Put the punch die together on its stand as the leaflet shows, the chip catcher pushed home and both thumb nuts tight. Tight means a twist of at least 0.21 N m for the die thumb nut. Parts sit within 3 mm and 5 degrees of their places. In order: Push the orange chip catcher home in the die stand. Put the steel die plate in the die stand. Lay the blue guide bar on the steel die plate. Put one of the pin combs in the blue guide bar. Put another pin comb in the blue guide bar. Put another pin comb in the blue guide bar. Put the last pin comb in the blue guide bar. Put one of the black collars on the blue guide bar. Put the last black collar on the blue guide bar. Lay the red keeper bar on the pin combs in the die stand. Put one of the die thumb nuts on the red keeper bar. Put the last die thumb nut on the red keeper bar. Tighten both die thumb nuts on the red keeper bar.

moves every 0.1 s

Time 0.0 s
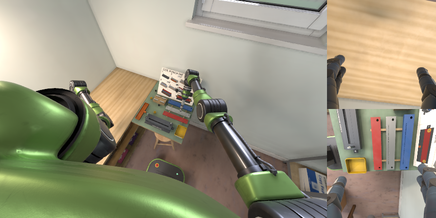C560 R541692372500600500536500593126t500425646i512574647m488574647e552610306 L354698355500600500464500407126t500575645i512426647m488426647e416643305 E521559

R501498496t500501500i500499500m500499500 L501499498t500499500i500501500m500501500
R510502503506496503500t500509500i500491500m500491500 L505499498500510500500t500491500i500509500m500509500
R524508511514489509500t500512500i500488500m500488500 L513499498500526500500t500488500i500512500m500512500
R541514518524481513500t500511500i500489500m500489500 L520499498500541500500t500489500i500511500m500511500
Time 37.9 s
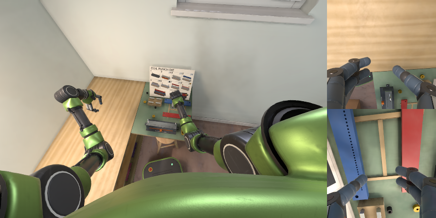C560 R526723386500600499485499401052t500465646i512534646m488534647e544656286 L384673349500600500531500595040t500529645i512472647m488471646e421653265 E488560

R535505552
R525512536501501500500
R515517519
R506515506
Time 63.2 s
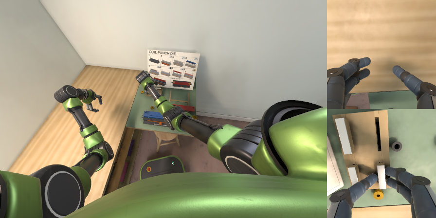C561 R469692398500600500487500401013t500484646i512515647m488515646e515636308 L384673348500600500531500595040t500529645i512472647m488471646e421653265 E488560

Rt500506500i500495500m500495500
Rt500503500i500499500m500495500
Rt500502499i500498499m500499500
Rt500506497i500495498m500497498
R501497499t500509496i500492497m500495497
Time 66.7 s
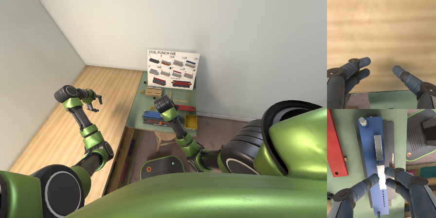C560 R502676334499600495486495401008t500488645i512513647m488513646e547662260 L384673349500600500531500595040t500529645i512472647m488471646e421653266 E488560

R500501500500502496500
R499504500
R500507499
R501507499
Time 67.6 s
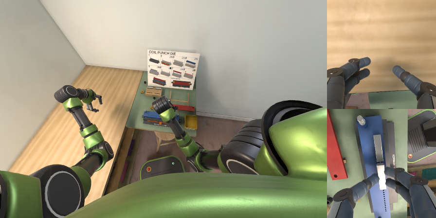C560 R502679335502600495484496401008t500488645i512513647m488513646e546662260 L384673349500600500531500595040t500529645i512472647m488471646e421653266 E488560

R501509499
R501513499
R501513499
R501509499
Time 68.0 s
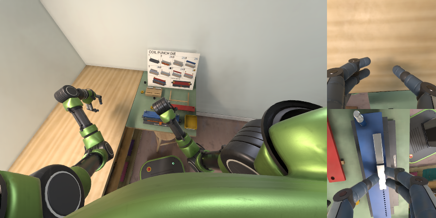C560 R502682335502600495484496401008t500488645i512513647m488513646e547662259 L384673349500600500531500595040t500529645i512472647m488471646e421653266 E488560

R501505499
hold
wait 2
Rt500506498i500493497m500494498
Rt500502499i500498499m500498499
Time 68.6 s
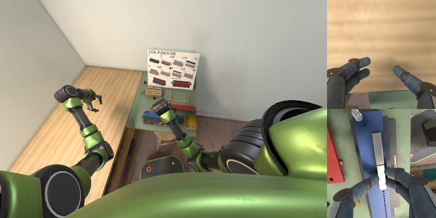C560 R502683335502600495484496401008t500488645i512513647m488513646e548662259 L384673349500600500531500595040t500529645i512472647m488471646e421653266 E488560

Rt500499500i500501500m500501500
R501498499t500498500i500502500m500502500
R501489499t500497500i500503500m500503500
R500480502t500496500i500504500m500504500
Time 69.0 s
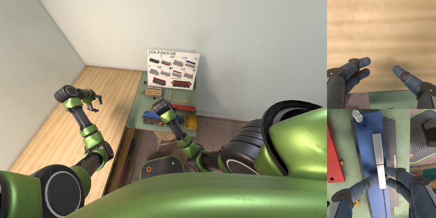C560 R502682335502600495484496401014t500485646i512515647m488516646e547662259 L384673349500600500531500595040t500529645i512472647m488471646e421653266 E488560

R497477517t500494500i500506500m500505500
R494481534i500504500
R491488551501500500500
R490494560
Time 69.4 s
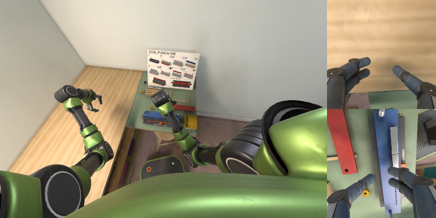C560 R500676346502600495484496401023t500479646i512520647m488520646e542661267 L384673349500600500531500595040t500529645i512472647m488471646e421653266 E488560

R489498565502499501500
R489500567
R489500568
R488500568502500501500
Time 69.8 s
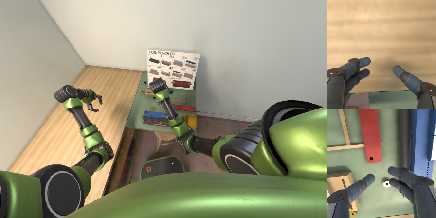C560 R496677367502600496485496401024t500479646i512520647m488520646e534656282 L384673349500600500531500595040t500529645i512472647m488471646e421653266 E488560

R488500568503500501500
R488501568
R488501568503499501500
R488501568
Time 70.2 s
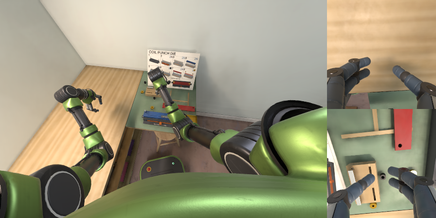C561 R492677389501600498485498401024t500479646i512520647m488520646e528648297 L384673349500600500531500595040t500529645i512472647m488471646e421653266 E488560

R489504565502499502500
R490507558
R494514540502500501500
R496518522
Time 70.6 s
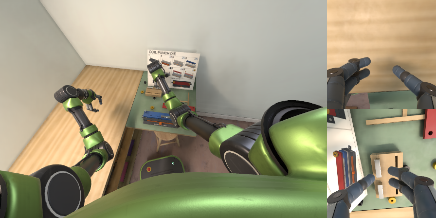C561 R489680406500600499486499401024t500479646i512520647m488520646e524637311 L384673348500600500531500595040t500529645i512472647m488471646e421653265 E488560

R499515507
R500509501
hold
hold
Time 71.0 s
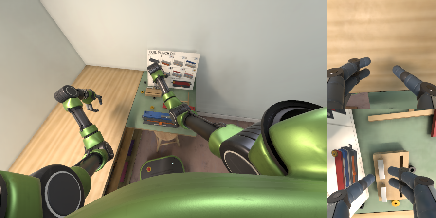C561 R488683407500600500486500401024t500479646i512520647m488520646e523636312 L384673348500600500531500595040t500529645i512472647m488471646e421653265 E488560

hold
hold
R502507499500499501500
R502514499
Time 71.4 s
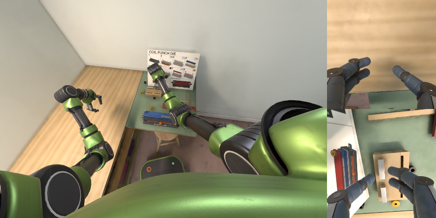C561 R488684407500600500486500401024t500479646i512520647m488520646e523636312 L384673348500600500531500595040t500529645i512472647m488471646e421653265 E488560

R502519499
R502519499
R502516499
R501513499
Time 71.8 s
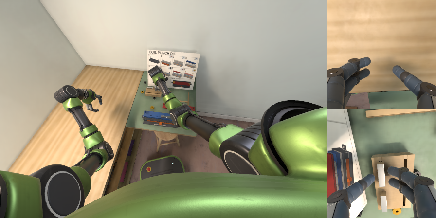C561 R489690407500600499487499401024t500479646i512520647m488520646e524637312 L384673348500600500531500595040t500529645i512472647m488471646e421653265 E488560

hold
hold
hold
hold
Rt500505500i500495500m500496500
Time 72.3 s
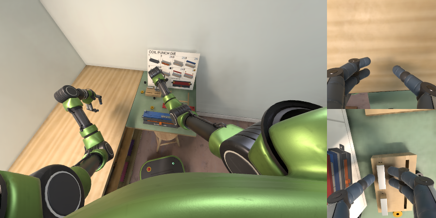C561 R489692407499600500487500401024t500479646i512520647m488520646e524637311 L384673348500600500531500595040t500529645i512472647m488471646e421653265 E488560

Ri500494500m500495500
R502499500t500506500i500494500
Rt500506500i500494499m500495500
Rt500506500i500494499m500495500
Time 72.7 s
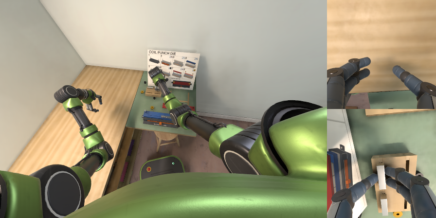C561 R489692407499600500487500401011t500486646i512514647m488515647e524637312 L384673348500600500531500595040t500529645i512472647m488471646e421653265 E488560

R501499499t500503500i500499500m500495500
Rt500502499i500498499m500499500
Rt500506497i500495498m500497498
R501496499t500509496i500492497m500494497
R501492499t500511495i500491497m500493497
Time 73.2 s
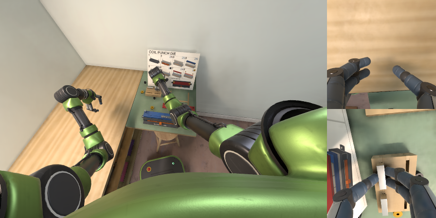C561 R489692407499600500487500401009t500487645i512513647m488514646e524637311 L384673348500600500531500595040t500529645i512472647m488471646e421653265 E488560

R501486499t500510496
R501481499
R501478499
R501478497
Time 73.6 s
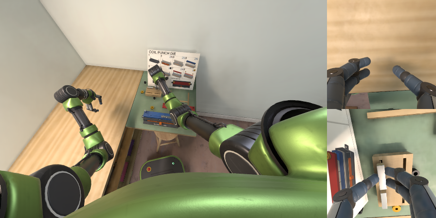C561 R489687407499600500487500401008t500488645i512513647m488514646e524637312 L384673348500600500531500595040t500529645i512472647m488471646e421653265 E488560

R501482485
R501487470
R501490451
R501491437499500500500
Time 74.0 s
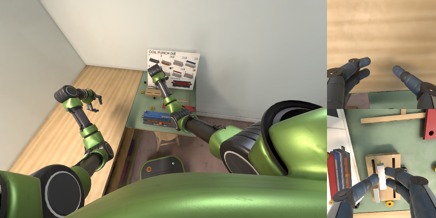C561 R489682400499600500487500401008t500488645i512513647m488514646e525642306 L384673348500600500531500595040t500529645i512472647m488471646e421653265 E488560

R502490428498500500500
R502490425
R502490424498500500500
R502491424497500500500
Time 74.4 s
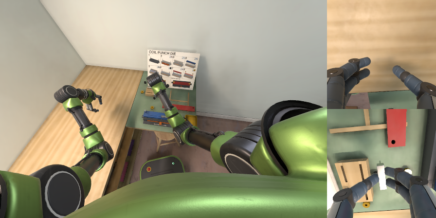C561 R489679378499600499487499401008t500488645i512513647m488514646e529652291 L384673349500600500531500595040t500529645i512472647m488471646e421653266 E488560

R502490424
R502490423
R502490424498501500500
R502491426
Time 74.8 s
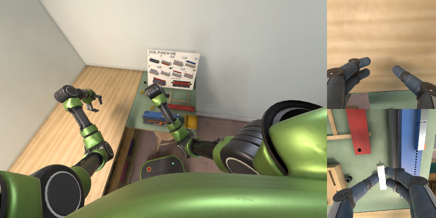C560 R489676354499600498486498401008t500488645i512513647m488514646e535658276 L384673349500600500531500595040t500529645i512472647m488471646e421653266 E488560

R502496439498500500500
R501501454498500500500
R501503472
hold
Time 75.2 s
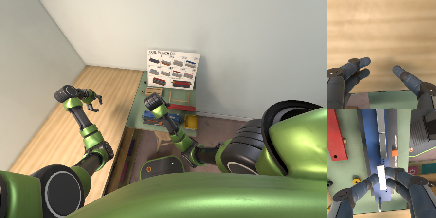C560 R489676338499600497486496401008t500488645i512513647m488514646e539661267 L384673349500600500531500595040t500529645i512472647m488471646e421653266 E488560

hold
R501500498499500500500
hold
hold
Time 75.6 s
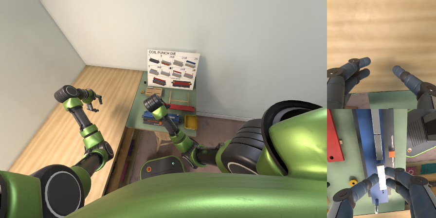C560 R489676336499600495486495401008t500488645i512513647m488514646e540661266 L384673349500600500531500595040t500529645i512472647m488471646e421653266 E488560

R500501499499502501500
R500503500499503501500
R501506500
R501508499
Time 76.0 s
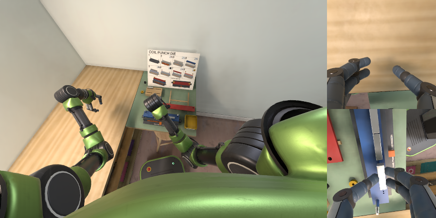C560 R489678336498600495484494401008t500488645i512513647m488514646e540661266 L384673349500600500531500595040t500529645i512472647m488471646e421653266 E488560

R501507499
hold
hold
hold
Rt500508497i500491496m500492497
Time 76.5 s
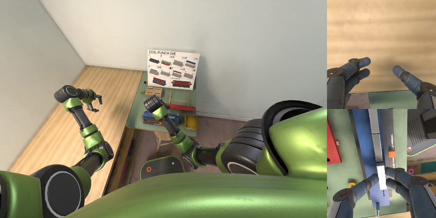C560 R489679336498600494483494402008t500488645i512513647m488514646e540661266 L384673349500600500531500595040t500529645i512472647m488471646e421653266 E488560

hold
R501500499
R501504499
R501508499
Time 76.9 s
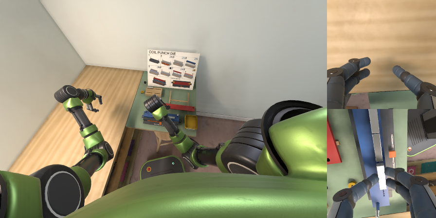C560 R489679336498600495483494402008t500488645i512513647m488513646e541661265 L384673349500600500531500595040t500529645i512472647m488471646e421653266 E488560

R501512499
R501513499
R501510499
hold
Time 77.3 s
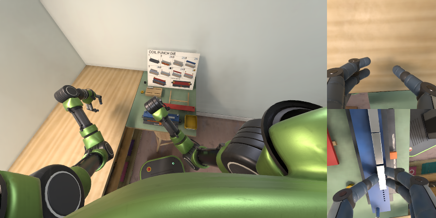C560 R489683336498600494484494402008t500488645i512513647m488513646e542661264 L384673349500600500531500595040t500529645i512472647m488471646e421653266 E488560

hold
hold
Rt500506498i500493498m500494498
Rt500502499i500498499m500498499
Rt500499500i500501500m500501500
